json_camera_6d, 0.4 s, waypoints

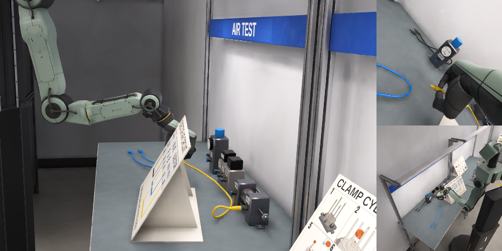R -26 133 1721, 0 99 10, 92 -4 39, 0, tips 22 43 128, 25 68 130, 8 54 75, -13 52 67. Base. Camera 565, 3 -98 -21
{"arm": {"position": [-0.026, 0.133, 1.721], "rotation": [-0.396, -0.096, 0.913, 0.918, -0.038, 0.394], "gripper": 0.000, "thumb": [0.022, 0.043, 0.128], "index": [0.025, 0.068, 0.130], "middle": [0.008, 0.054, 0.075], "ring": [-0.013, 0.052, 0.067]}, "base": [0.000, 0.000, 0.000]}

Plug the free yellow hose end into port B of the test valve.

{"arm": {"position": [0.004, 0.116, 1.731], "rotation": [-0.115, -0.152, 0.982, 0.993, -0.006, 0.115], "gripper": 0.000, "thumb": [0.025, 0.057, 0.121], "index": [0.028, 0.053, 0.120], "middle": [0.008, 0.054, 0.075], "ring": [-0.013, 0.052, 0.067]}, "base": [0.000, 0.000, 0.000]}
